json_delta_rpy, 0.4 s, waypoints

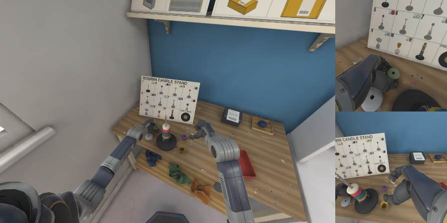R 496 -89 194, 33 55 -77, 85 -52 0, 50, tips 15 14 124, 24 79 125, 7 79 125, -10 40 66, -21 39 59. L 639 140 18, 31 -57 -76, -88 -48 0, 24, tips 15 -20 124, 15 -73 125, 6 -45 63, -10 -43 56, -22 -42 51. Base. Camera 115 8 706, 71 7 -70, 10 -100 0

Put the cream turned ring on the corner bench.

{"right": {"position": {"x": -0.1, "y": -0.1, "z": 0.1}, "rotation": {"roll": 0.0, "pitch": 0.1, "yaw": 0.1}, "thumb": {"thumb_x": 0.1, "thumb_y": -0.1, "thumb_z": 0.0}, "index": {"index_x": 0.0, "index_y": -0.5, "index_z": 0.0}, "middle": {"middle_x": 0.0, "middle_y": 0.1, "middle_z": 0.0}, "ring": {"ring_x": 0.0, "ring_y": 0.0, "ring_z": 0.2}, "little": {"little_x": 0.2, "little_y": 0.0, "little_z": 0.0}}, "left": {"grip": 0.32, "thumb": {"thumb_x": 0.0, "thumb_y": 5.3, "thumb_z": 0.0}, "index": {"index_x": 0.0, "index_y": -5.5, "index_z": 0.0}, "middle": {"middle_x": 0.0, "middle_y": 1.7, "middle_z": 7.4}, "ring": {"ring_x": 0.0, "ring_y": 1.5, "ring_z": 3.0}, "little": {"little_x": 0.0, "little_y": 0.6, "little_z": 3.1}}, "base": {"forward": 0.1, "left": 0.0, "turn_left": 0.0}}
